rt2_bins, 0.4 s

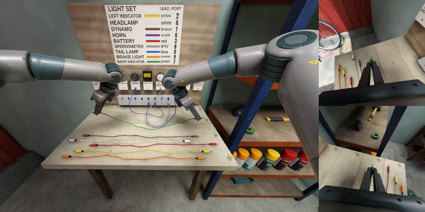R 608 -210 103, 2 -60 -80, -100 -8 4, 10. L 636 338 122, 10 56 -82, 98 -18 0, 11. Base. Camera 145 1 449, 86 -1 -51, -1 -100 0

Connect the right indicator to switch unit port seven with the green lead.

0 153 105 145 116 146 181 254 148 79 136 128 129 70 254 128 128 128
